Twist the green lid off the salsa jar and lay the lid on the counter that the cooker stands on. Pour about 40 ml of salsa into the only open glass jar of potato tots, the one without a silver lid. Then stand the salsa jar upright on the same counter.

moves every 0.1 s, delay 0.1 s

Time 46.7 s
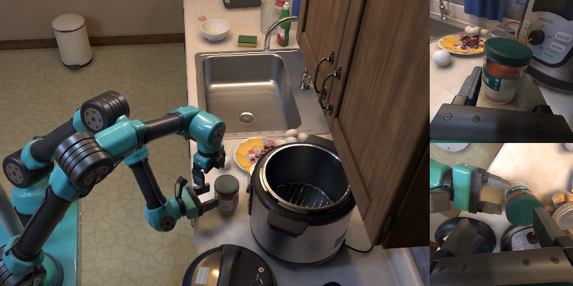C544 R494778497500600500559500581094 L497802499589504545545501411054

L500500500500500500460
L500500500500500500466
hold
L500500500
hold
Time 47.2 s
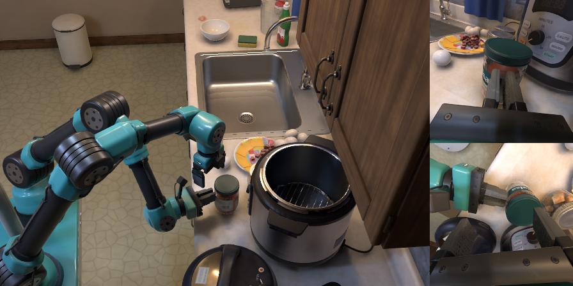C544 R494778497500600500559500581094 L497802498589504545545501411000

L500500500500500500540
L500500500500500500540
L500500500500500500540
L500500500500500500540
L500500500500500500540
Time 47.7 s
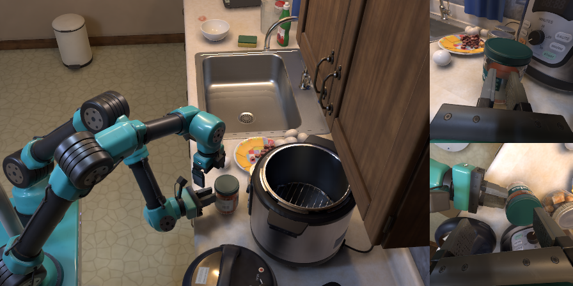C544 R494778497500600500559500581094 L497802498589504545545501411029

L500500500500500500540
L500500500500500500540
L500500500500500500540
hold
hold
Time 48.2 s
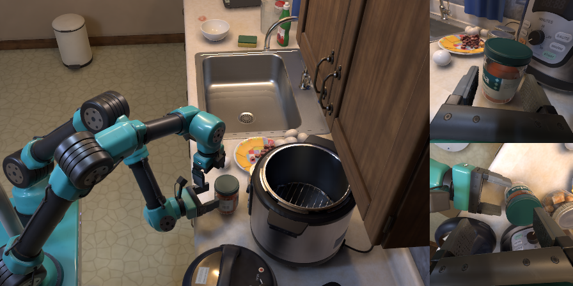C544 R494778497500600500559500581094 L497802498589504545545501411078

hold
hold
hold
hold
R500489500 L502503500
R500479500 L506506501
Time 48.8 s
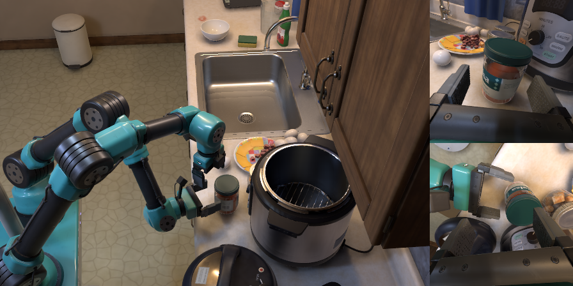C544 R494776497500600500559500581094 L498803498589504545545501411094

R500479500 L511509502
R500485500 L515511503
R500491500 L518511505
L520509508
L520506509
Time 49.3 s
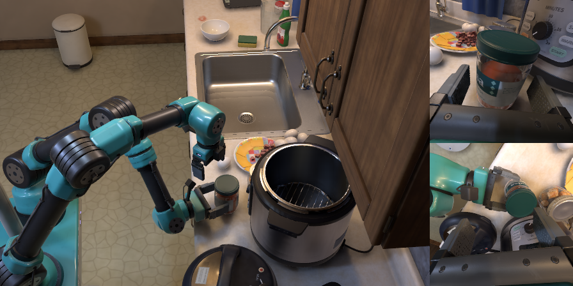C544 R494769497500600500559500581094 L505807501589504545545501411094

L518505509
L514503507
L509502505
L504500502
L501500501
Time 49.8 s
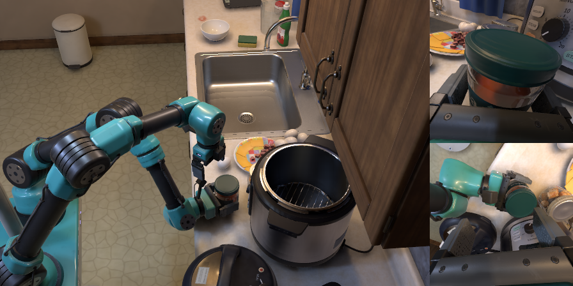C544 R494769497500600500559500581094 L513809504589504545545501411094

hold
L500500500499500500460
L500500500499500500460
L500500500500500500460
L500500500500500500460
L500500500500500500490
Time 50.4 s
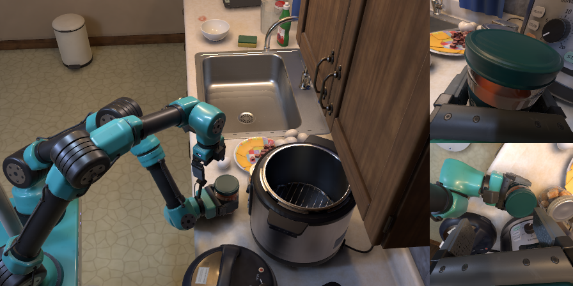C544 R494769497500600500559500581094 L513809504589504545545500411082

L500500500501500500490
L500500500500500500490
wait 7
R500503500 L499498500
R500505500 L498495499
R500509500 L495491497
R500512500 L490489496
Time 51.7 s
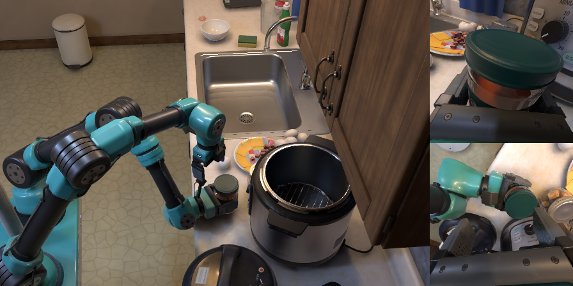C544 R494771497500600500559500581094 L511808504589504545545500411082

R500514500 L483487494
R500514500 L477488491
R501511500 L476491491
R501507500 L477494492
L483495494
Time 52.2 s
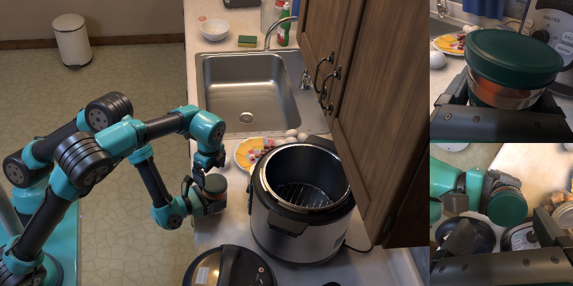C544 R494778497500600500559500581094 L500803500589504545545500411082

L490497497
L496499498
L499499499
L500499500
hold
R500501500
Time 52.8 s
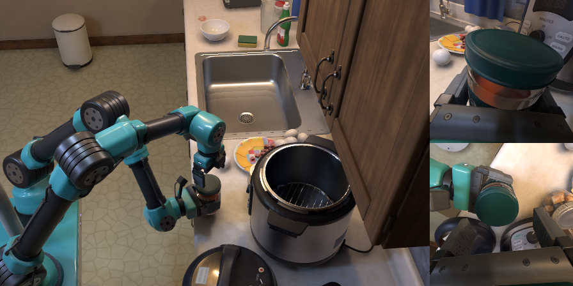C544 R494778497500600500559500581094 L497802499589504545545500411082

R498508498
R497516496
R497522496
R497524497
R498520498
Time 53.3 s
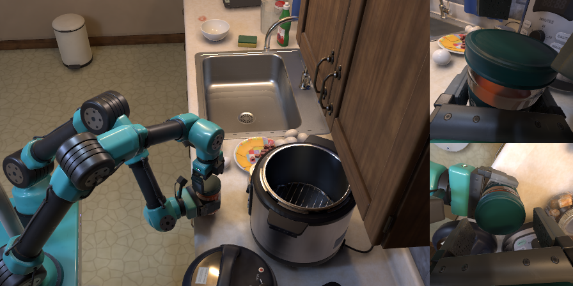C544 R493787495500600500559500581094 L497802499589504545545500411082

R500513499
R500507500
hold
hold
R500500500500500500460
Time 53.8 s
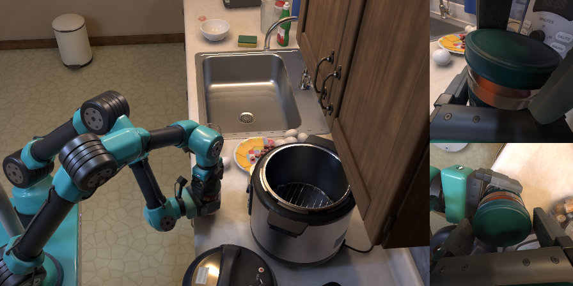C544 R493790495500600500559500581094 L497802499589504545545500411082

R500500500500500500460
R500500500500500500460
R500500500500500500460
R500500500500500500490
R500500500500500500490
R500500500500500500490
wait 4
R500500500500479500500
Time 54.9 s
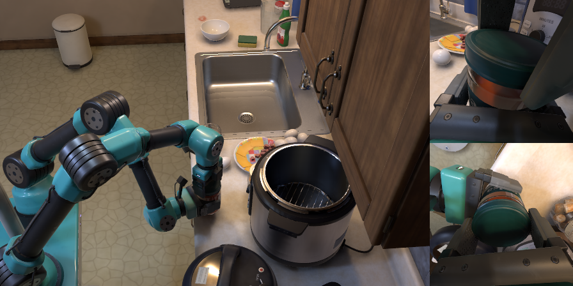C544 R493790495500600500559500581080 L497802499589504545545500411082

R500500500500457500500
R500500499500444500500 L501499498500504499500
R500500500500441500500
R500500500500443500500 L500499499500506499500
R500500500500447500500
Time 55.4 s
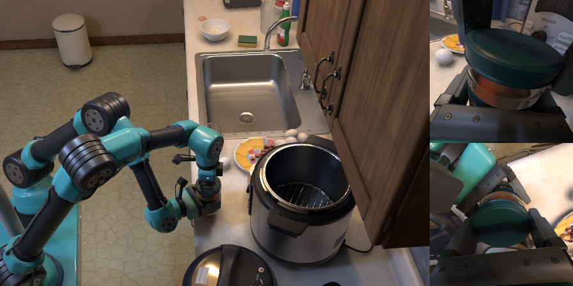C544 R493790495500600500483500599080 L497802499589504545545500411082

R500500500500447500500
R500501500500447500500
R500501500500448500500
R500501500500449500500
R500499500500460500500
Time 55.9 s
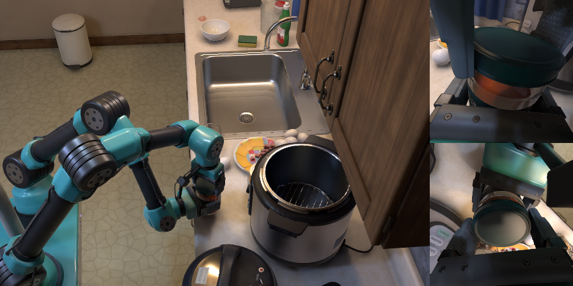C544 R493790495500600500409500540080 L497802499589503545545500410082

R500496500500480500500
R500490501
R500484501
R499485500500500500500
hold
